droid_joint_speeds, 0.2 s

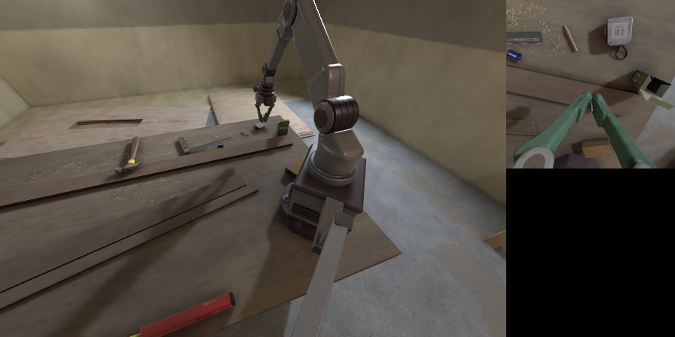R joints 44 49 94 7 36 -2, 342 -309 131, 6 4 -100, -74 -67 -7, 0. Camera 37 388 549, 32 -63 -71, -89 -46 0

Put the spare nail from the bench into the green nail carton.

[0.44, 0.18, -0.45, 0.00, 0.30, -0.26, 1.00]
